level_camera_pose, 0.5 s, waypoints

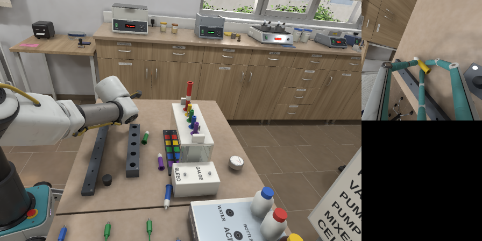R -196 509 766, -7 73 68, 8 69 -72, 24, tips 0 -19 199, 16 9 199, -15 9 199. Base. Camera 526, 6 55 83, 100 -10 0
R451627441493573568508569428024t500500500i500500500m500500500 B500500500

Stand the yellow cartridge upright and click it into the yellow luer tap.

R451628441493573568508569428016t500504500i496498501m504498501
